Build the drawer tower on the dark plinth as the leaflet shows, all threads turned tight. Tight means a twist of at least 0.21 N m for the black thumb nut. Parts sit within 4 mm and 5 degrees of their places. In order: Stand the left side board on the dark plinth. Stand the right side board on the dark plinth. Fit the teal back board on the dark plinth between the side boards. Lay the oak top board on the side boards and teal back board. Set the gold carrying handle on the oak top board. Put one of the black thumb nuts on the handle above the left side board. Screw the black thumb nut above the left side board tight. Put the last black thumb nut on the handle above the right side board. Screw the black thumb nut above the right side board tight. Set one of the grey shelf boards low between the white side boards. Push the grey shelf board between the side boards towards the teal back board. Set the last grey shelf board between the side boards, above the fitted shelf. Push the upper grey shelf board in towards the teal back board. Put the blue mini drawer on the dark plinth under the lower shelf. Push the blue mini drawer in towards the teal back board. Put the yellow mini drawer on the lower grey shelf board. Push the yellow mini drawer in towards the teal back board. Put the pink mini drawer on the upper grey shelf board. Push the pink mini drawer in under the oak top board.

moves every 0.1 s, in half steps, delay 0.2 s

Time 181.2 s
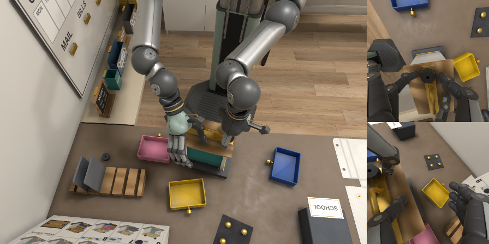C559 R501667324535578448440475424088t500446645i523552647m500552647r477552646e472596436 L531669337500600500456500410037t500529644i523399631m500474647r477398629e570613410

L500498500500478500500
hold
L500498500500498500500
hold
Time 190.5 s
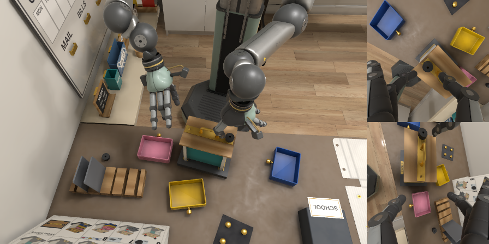C559 R483653358527586457484460410082t500446645i523603629m500546647r477603629e443604458 L531657336500600501408500460044t500532645i523402633m500470647r477398629e576615408

R480496546501484509500t500509500m500495500e458470518
R490498526502492505500t500509500m500497500e480482507
Rt500509500
Rt500499500 Li500496496
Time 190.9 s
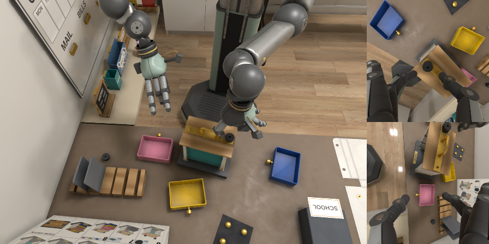C559 R478653368526588461498460409065t500454645i523603629m500537647r477603629e434599464 L531657337500600501408500460044t500532645i523402633m500470647r477398629e576615408

Rt500504499i500499501m500488498r500499501
Rt500501500i500500499m500499500r500499500
Rt500505500
Rt500504500r500501499 Li500496496
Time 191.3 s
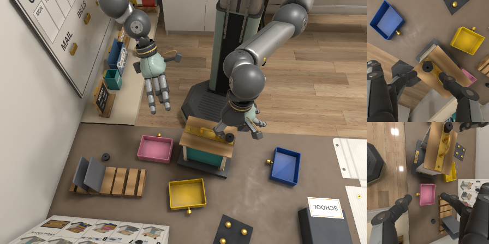C559 R478653368526588461498460408055t500458645i523602630m500531646r477602630e434599464 L531657336500600501408500460044t500532645i523403634m500470647r477398629e576615408

R502498501i500502498r500502498
Ri500502498
Rr500504496
Rr500504496 Li500496497
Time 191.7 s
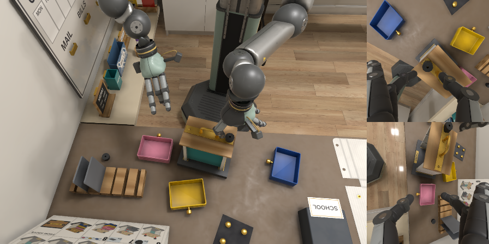C559 R478653368526588461498460408056t500462645i523598633m500535647r477599633e434599463 L531657336500600501408500460044t500532645i523403634m500470647r477398629e576615408

Ri500502498
B502500502
Li500496496 B508500508
Ri500503498 B518500516
Li500496497 B527501524
